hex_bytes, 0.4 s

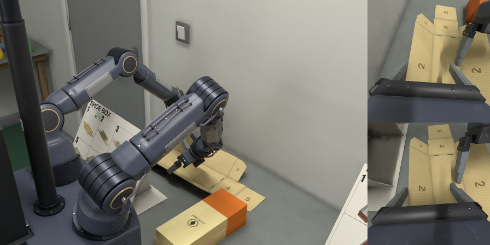R -2 882 1240, -46 77 45, 67 -2 74, 110. L 72 880 1359, 47 77 -44, -67 -2 -74, 110. Base. Camera 947, 0 49 87, 100 -1 0

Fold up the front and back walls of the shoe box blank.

8B899D7236D27F670B0008B998E7246D77FF700000800800800
